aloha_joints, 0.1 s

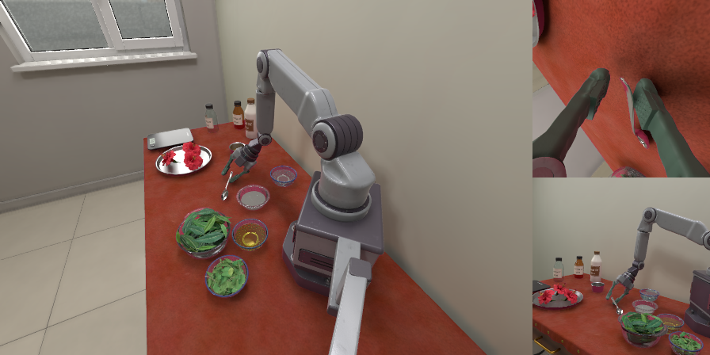R joints 43 69 107 109 39 -56, 407 -199 790, 59 27 -76, -80 16 -57, 24. Camera 30 380 1318, 28 -73 -62, -94 -35 0
[0.746, 1.200, 1.872, 1.894, 0.685, -0.969, 0.24]

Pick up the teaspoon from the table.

[0.740, 1.190, 1.762, 1.505, 0.642, -0.574, 0.30]
